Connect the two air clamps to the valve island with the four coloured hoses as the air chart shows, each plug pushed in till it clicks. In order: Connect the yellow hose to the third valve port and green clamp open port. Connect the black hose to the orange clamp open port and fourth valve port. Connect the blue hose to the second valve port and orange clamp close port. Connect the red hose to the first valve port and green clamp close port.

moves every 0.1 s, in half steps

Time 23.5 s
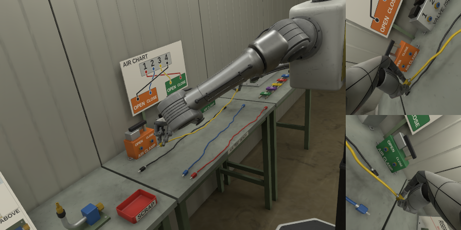C523 R582653677521590539416496554001t517539634i518563635m507549567r489547560e679599628 L463653532466590473568504427000t517461634i518436635m507452568r488454560e491580443

R602502416499490498500t505535483 L602504416499510498500t505464482e520498425
R600502414499490498500t505535483 L602504416499510498500t505464482e523498428
R600500414499490498500t505535483 L603502415499510498500t505464482e524496430
R603500415499490498500t505535483 L602502413499510498500t505464482e527494433
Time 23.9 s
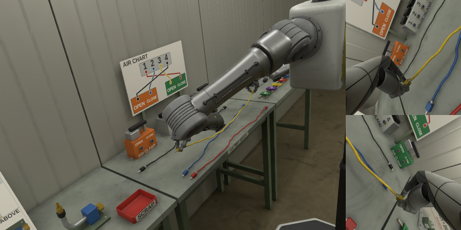C523 R602653660518590540412496547001t517539634i518563635m507549567r489547560e702594621 L483653515464590476562505422000t517461634i518436635m507452568r488454560e496579426

R603500415499490498500t505535483 L602502413499510498500t505464482e531496434
R602500416499490498500t505535483 L603502415499510498500t505464482e534496435
R582500420497484500500t505535483 L599502434499514498500t505464482
R547500431497472500500t505535483 L591502467499522498500t505464482
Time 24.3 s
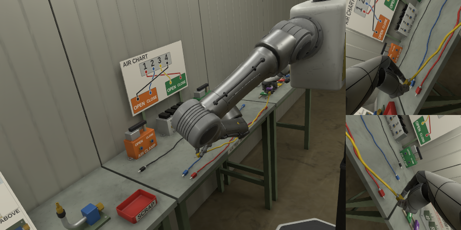C523 R622653642514590541408496539001t517539634i518563635m507549567r489547560e722583612 L504653499462590479555505417000t517461634i518436635m507452568r488454560e503578413

R501502455499464498500t505535483 L568502515499530498500t505464482
R454502486500460500500t505535483 L536502564499534498500t505464482
R426502508500460500500t505535483 L509502600499536498500t505464482e469518568
R416500516497462500500t505535483 L500500621499538498500t505464482e461512586
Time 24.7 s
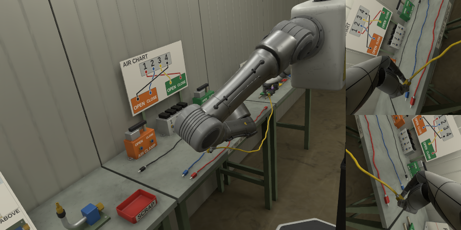C523 R617653637504590544401497516001t517539634i518563635m507549567r489547560e721579615 L513654507459590487538504408000t517461634i518436635m507452568r488454560e501583419

R418498518497464500500t505535483 L499498625500540497500t505464482e463506592
R422496517498466501500t505535483 L500496626500540497500t505464482e464500591
R422496514498466501500t505535483 L501496625502540499500t505464482e465494595
R421496515498464501500t505535483 L500496626503542497500t505464482
